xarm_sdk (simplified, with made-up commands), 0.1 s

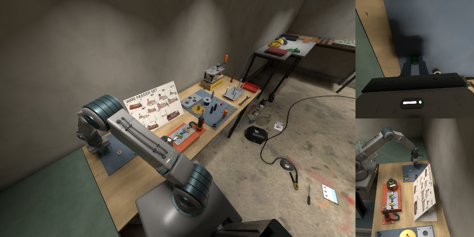R 562 312 32, 0 0 -100, 19 -98 0, 18. Base. Camera -9 108 765, 57 -36 -73, -54 -84 0
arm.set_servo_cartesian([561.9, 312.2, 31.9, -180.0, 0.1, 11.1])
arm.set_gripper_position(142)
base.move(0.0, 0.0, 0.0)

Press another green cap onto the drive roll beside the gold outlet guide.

arm.set_servo_cartesian([557.1, 295.4, 62.8, -180.0, 0.1, 11.1])
arm.set_gripper_position(60)
